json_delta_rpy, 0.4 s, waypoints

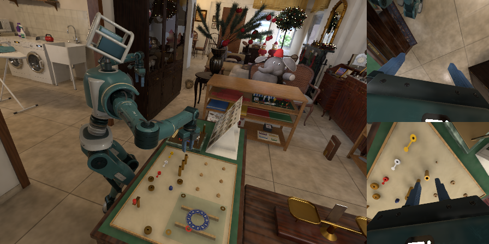R 339 -396 113, 2 1 -100, 98 19 2, 36. L 299 360 242, -1 0 -100, -9 100 0, 110. Base. Camera -107 -1097 714, 44 76 -47, 89 -46 9

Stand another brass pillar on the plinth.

{"right": {"position": {"x": -2.1, "y": 0.9, "z": -63.3}, "rotation": {"roll": -0.1, "pitch": 0.5, "yaw": 0.0}}, "left": {"position": {"x": 0.2, "y": 0.1, "z": 0.0}}, "base": {"forward": -0.1, "left": 0.0, "turn_left": 0.0}}
